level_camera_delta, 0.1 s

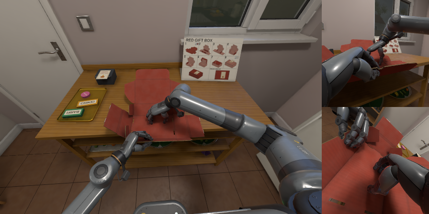R -14 537 395, 0 100 0, -100 0 6, 54, tips 17 13 123, 27 83 124, 6 84 124, -16 85 121. L -52 512 268, 72 59 36, 2 50 -86, 0, tips 16 -38 123, 24 -51 124, 6 -53 125, -13 -54 121. Base. Head -4 47. Camera 1405, 0 73 68, 100 0 0

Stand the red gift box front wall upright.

R503517499499500501504t500497500i500501500m500501500r500500500 L504497503496501499500t506466482i498519490m500512494r501508496 B500500500
